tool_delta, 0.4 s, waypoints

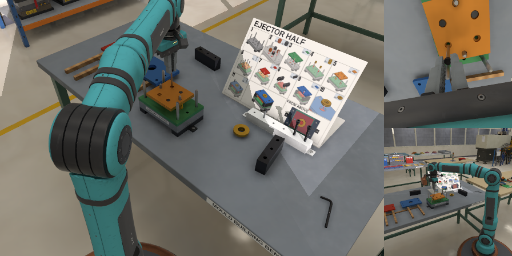R -67 618 939, 1 100 0, -70 1 -72, 10. Base. Camera 793, 0 69 72, 100 -1 0

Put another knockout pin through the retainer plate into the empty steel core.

R500500534501499500490 B500500500
